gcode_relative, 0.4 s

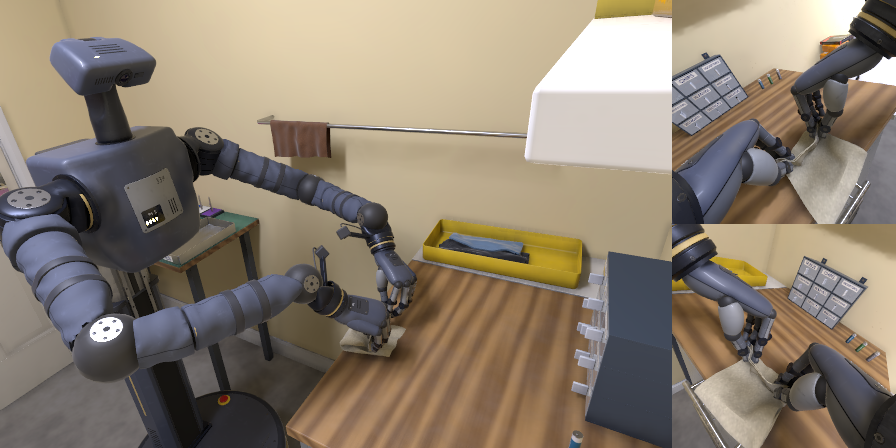R 624 24 184, 0 29 -96, 96 28 9, 0, tips 15 39 125, 21 50 126, 3 47 125, -13 47 122, -28 49 110. L 631 100 184, -6 -29 -96, -87 48 -9, 0, tips 14 -42 124, 23 -52 126, 5 -51 126, -12 -47 122, -27 -49 109. Base. Camera 860 -591 768, -40 81 -44, 91 40 -8

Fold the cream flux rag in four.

T1 G91 G1 X1.5 Y-0.4 Z-3.0 A-0.3 B2.0 C0.5 S0.6
T2 G91 G1 X2.4 Y0.8 Z-3.0 A1.2 B1.8 C-0.5 S0.0
